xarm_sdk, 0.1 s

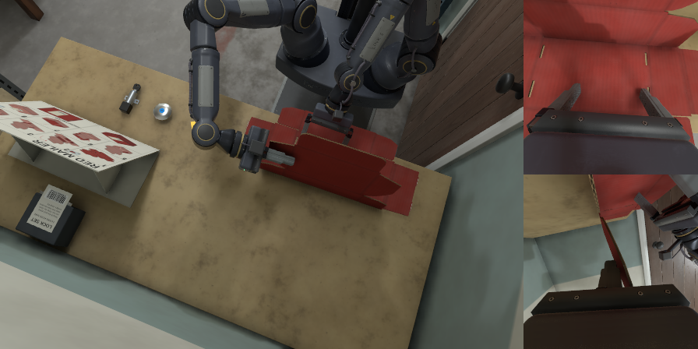R 552 -45 160, -13 97 -20, -99 -10 12, 0. L 429 24 18, 66 0 -75, 1 -100 0, 110. Base. Camera 835 -18 1049, -24 -9 -97, -36 93 1
right.set_servo_cartesian([552.4, -45.3, 159.9, 149.6, 76.4, -113.7])
right.set_gripper_position(0)
left.set_servo_cartesian([428.9, 24.0, 18.2, 180.0, -41.0, 0.5])
left.set_gripper_position(850)
base.move(0.0, 0.0, 0.0)

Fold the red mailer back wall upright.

right.set_servo_cartesian([525.6, -46.1, 158.5, 149.3, 75.0, -113.0])
left.set_servo_cartesian([427.6, 25.0, 11.7, 179.9, -40.0, 0.7])
base.move(0.0, 0.1, 0.0)
